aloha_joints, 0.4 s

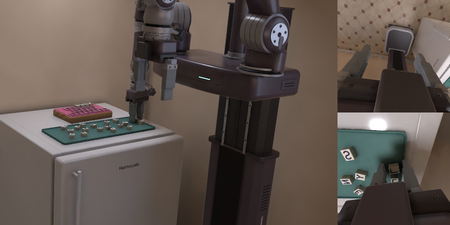R joints 112 62 25 90 -1 3 -34, -71 -519 24, 0 -1 -100, -97 -23 1, 36. L joints -9 19 7 119 0 35 9, 390 134 321, 0 0 -100, 0 -100 0, 94. Torso joints 893. Base. Camera 1075 960 554, -65 -72 -26, -76 65 8
[-0.159, 0.325, 0.122, 2.079, 0.001, 0.616, 0.158, 1.00, 1.948, 1.074, 0.441, 1.565, -0.013, 0.050, -0.593, 0.38, 0.893, 0.000, 0.000, 0.000]

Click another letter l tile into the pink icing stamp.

[-0.160, 0.325, 0.122, 2.079, 0.001, 0.617, 0.159, 1.00, 1.949, 1.077, 0.441, 1.562, -0.016, 0.051, -0.592, 0.06, 0.893, 0.000, 0.000, 0.000]
